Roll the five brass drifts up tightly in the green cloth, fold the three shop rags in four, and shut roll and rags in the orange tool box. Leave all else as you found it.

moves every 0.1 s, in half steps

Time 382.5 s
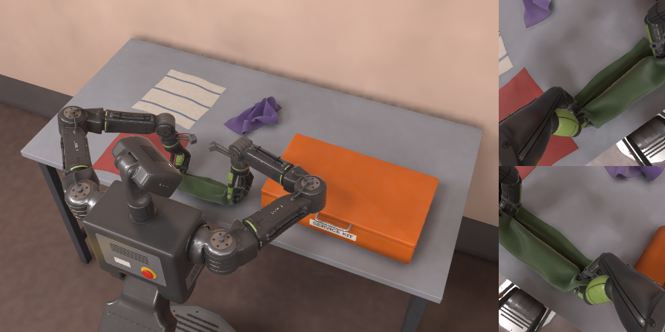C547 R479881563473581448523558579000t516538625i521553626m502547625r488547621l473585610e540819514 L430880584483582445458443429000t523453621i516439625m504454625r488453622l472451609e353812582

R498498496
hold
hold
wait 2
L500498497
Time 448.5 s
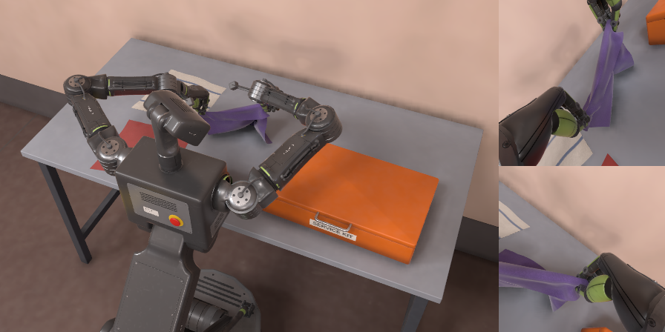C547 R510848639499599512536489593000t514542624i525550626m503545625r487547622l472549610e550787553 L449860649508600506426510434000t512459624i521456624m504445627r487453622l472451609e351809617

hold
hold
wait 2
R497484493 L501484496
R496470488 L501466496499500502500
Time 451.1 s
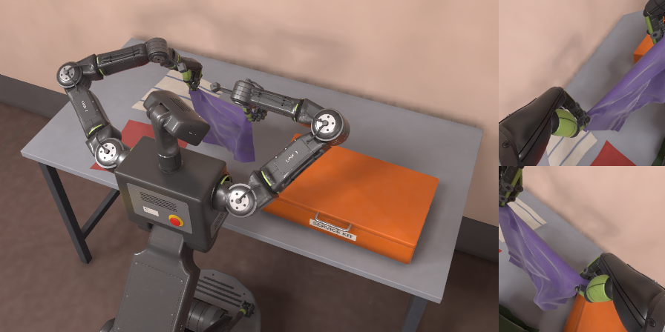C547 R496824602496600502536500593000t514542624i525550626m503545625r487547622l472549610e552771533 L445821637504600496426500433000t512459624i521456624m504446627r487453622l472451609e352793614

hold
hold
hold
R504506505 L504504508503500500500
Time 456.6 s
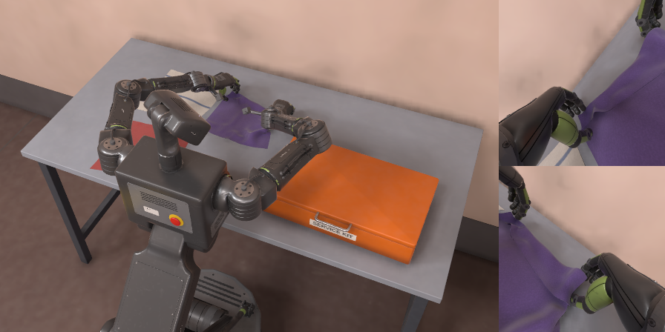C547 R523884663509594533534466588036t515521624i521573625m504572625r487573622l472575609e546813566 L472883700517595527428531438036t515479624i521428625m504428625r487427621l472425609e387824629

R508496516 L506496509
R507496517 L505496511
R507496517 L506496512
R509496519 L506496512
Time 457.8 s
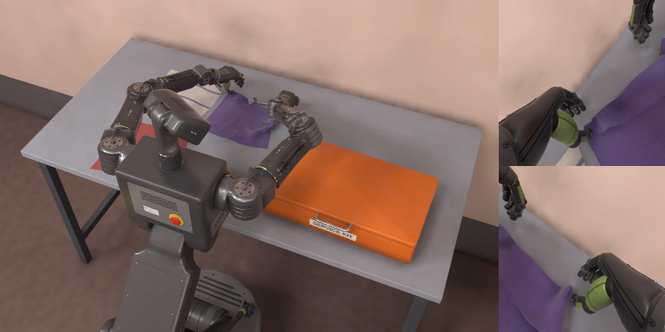C547 R528883676509594533534466588036t515521624i521573625m504572625r487573622l472575609e539815571 L476882708517595527428531438036t515479624i521428625m504428625r487427621l472425609e398827628

R502498501
R501496498
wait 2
L500496497
R500494497 L498492496
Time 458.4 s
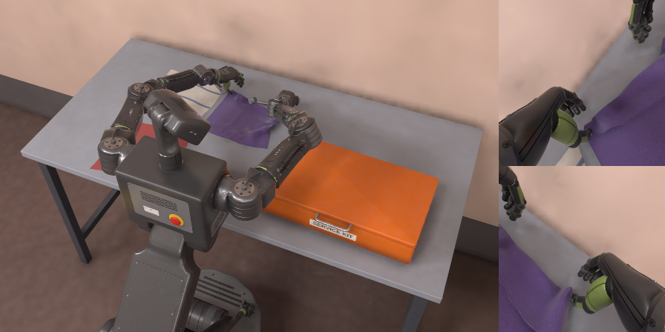C547 R528883676509594533534466588036t515521624i521573625m504572625r487573622l472575609e538815572 L476882709517595527428531438036t515479624i521428625m504428625r487427621l472425609e398827628

R499482494 L499480492
R497466490 L496466488
R493454485499500502500 L492454480e477464506
R488450482496498502500e505460493 L488450472496498502500e472456505
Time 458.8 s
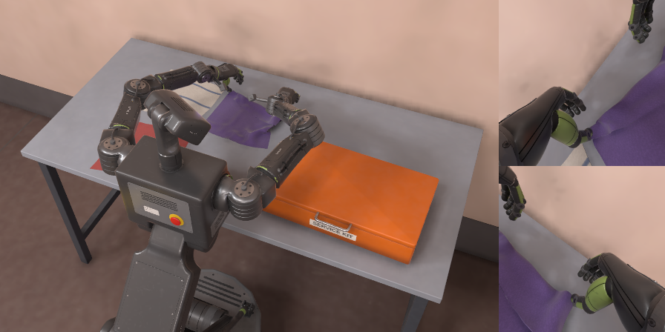C547 R527877675508594533534466588036t515521624i521573625m504572625r487573622l472575609e540811570 L475876707517595528428531438036t515479624i521428625m504428625r487427621l472425609e394822629

R483454478490496503500 L485452465490494503500
R482458477485496504500 L485456462485492504500
R481470472482496505500 L484468457484492506500
R479468471482494505500 L483468454484490506500
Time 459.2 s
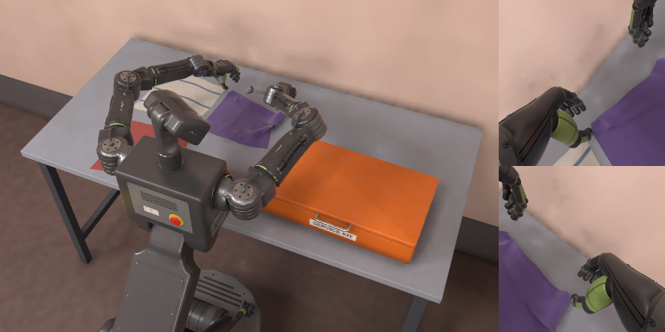C547 R523869670505597524532476591036t515521624i521573625m504572625r487573622l472575609e541802568 L472868699513597520431523432036t515479624i521428625m504428625r487427621l472425609e388813629

R475470466482494505500 L482470449484490506500
R470472462482496505500 L480472442481490506500e476462493
R466478459484496506500 L477478435481492506500
R466482459484494506500e499476492 L476480434484492506500
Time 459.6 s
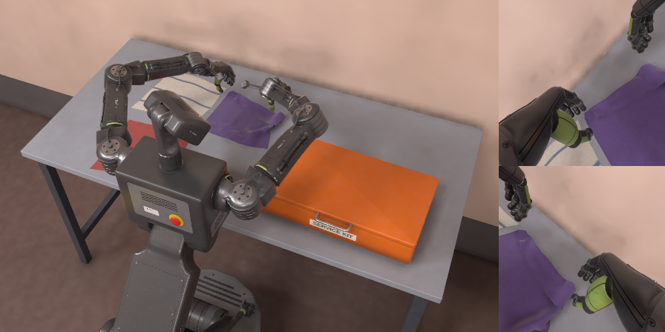C547 R517864662500599512530489595036t515521624i521573625m504572625r487573622l472575609e541796566 L468863687508599508435511425036t515479624i521428625m504428625r487427621l472425609e382806628

R469486461485494504500 L478486438485492504500
R472490463486496502500 L480490445488494504500
R477496469490498503500 L485496455490494503500
R485496480493498503500 L490496469493496503500
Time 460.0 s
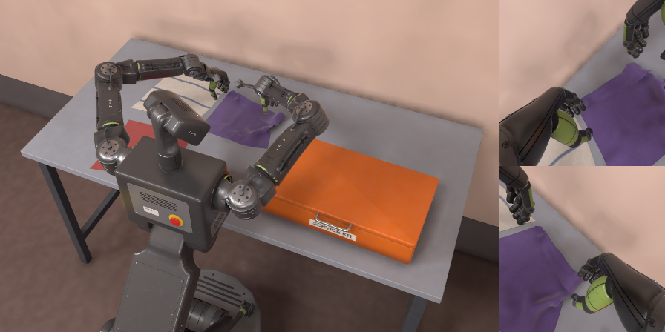C547 R511862655498600503527498596036t515521624i521573625m504572625r487573622l472575609e541792564 L463861676506600500439504421036t515479624i521428625m504428625r487427621l472425609e376802626

R492498490 L495498482
R498498496
R500498497
hold
hold
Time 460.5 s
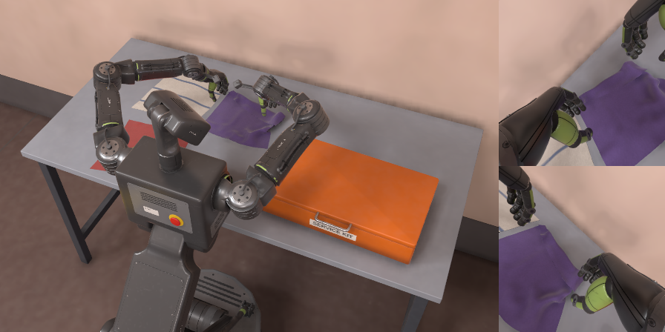C547 R509862653497600501526500597036t515521624i521573625m504572625r487573622l472575609e541792564 L462861673505600498440501420036t515479624i521428625m504428625r487427621l472425609e375802626

R498504496 L503504502
R495510494 L506512509
R493520493 L509520519
R490526493 L511526522500500500500
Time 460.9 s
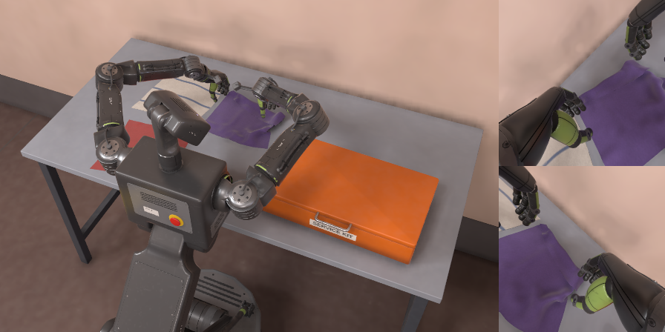C547 R509863652497600501526500597036t515521624i521573625m504572625r487573622l472575609e541793565 L463863675505600498440501420036t515479624i521428625m504428625r487427621l472425609e377804627

R490530493 L511530522
R490530493 L508530520
R492530494e493510510 L507530517e523516506
R492532494 L507532517e525516506
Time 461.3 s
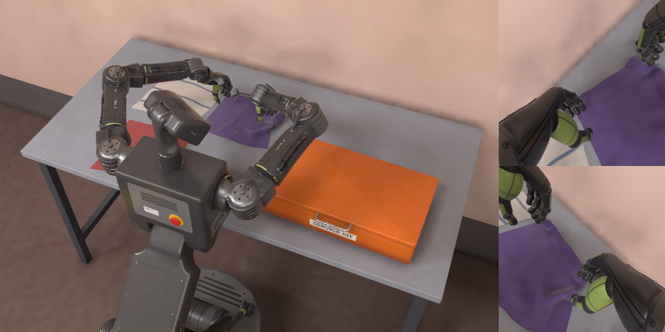C547 R507871651497600501526500597036t515521624i521573625m504572625r487573622l472575609e541796566 L465871680505600497440501420036t515479624i521428625m504428625r487427621l472425609e381808628

R493532495 L507534515
R495534497 L504534512
R496532499 L505534511
R497534498 L503536510
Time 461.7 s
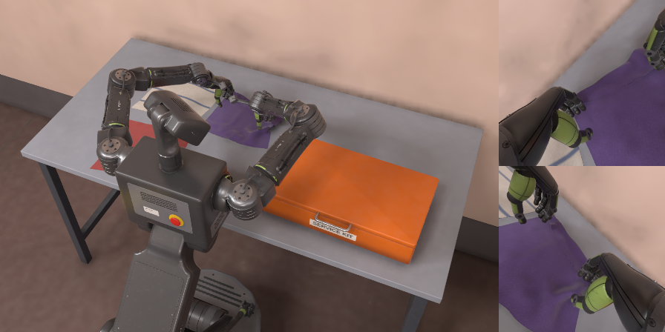C547 R505879651497600501526500597036t515521624i521573625m504572625r487573622l472575609e540800568 L467879684505600497439501420036t515479624i521428625m504428625r487427621l472425609e385812629

R498530499 L503532507
R498526499 L502526504
R498518499e491508509 L502520501
R500514497e493504507 L501512498
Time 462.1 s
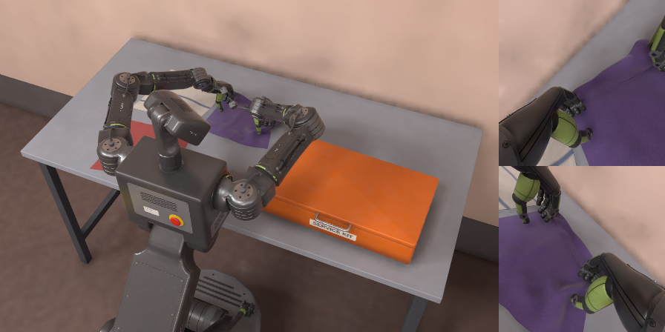C547 R505885651497600501526500597036t515521624i521573625m504572625r487573622l472575609e539803570 L467885685505600497440501420036t515479624i521428625m504428625r487427621l472425609e387816629

Re498506503 L498506499
hold
hold
hold
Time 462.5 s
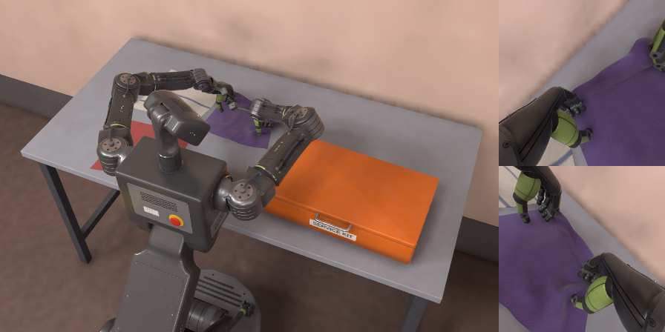C547 R505886651497600501526500597036t515521624i521573625m504572625r487573622l472575609e539804570 L467886685505600498440501420036t515479624i521428625m504428625r487427621l472425609e387817629

R498498499
Lm500500501
R500498500
R504498505
R505498511
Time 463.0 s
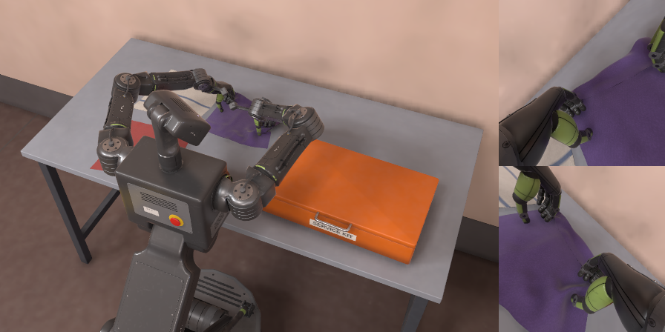C547 R505886651497600501526500597036t515521624i521573625m504572625r487573622l472575609e539804570 L467886686505600498440501420036t515479624i521428625m504428625r487427621l472425609e387817629

R505498513
R507498515
R508498516 Lm500499500
R508498516
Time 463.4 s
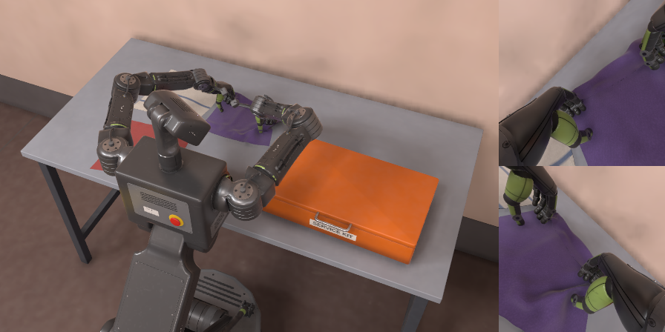C547 R506886655497600501526500597036t515521624i521573625m504572625r487573622l472575609e537805571 L467886686505600498440501420036t515479624i521428625m504428625r487427621l472425609e387817629

R507498517 Lm500498500
R507498517 Lm500498501
R507498517
R507498517
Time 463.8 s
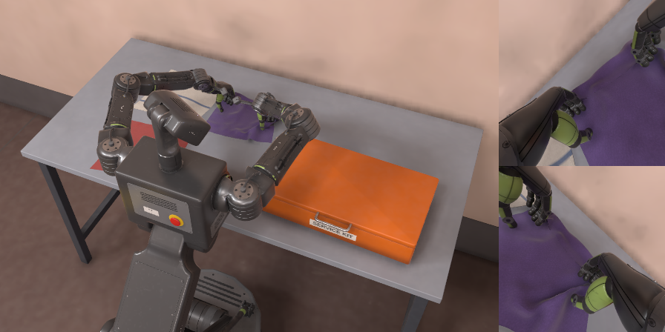C547 R508886659497600501526500597036t515521624i521573625m504572625r487573622l472575609e536807573 L467886686505600498440501420036t515479624i521428625m504428625r487427621l472425609e387817629

R507498517e497524505
R508498516
R508498513
R505498511
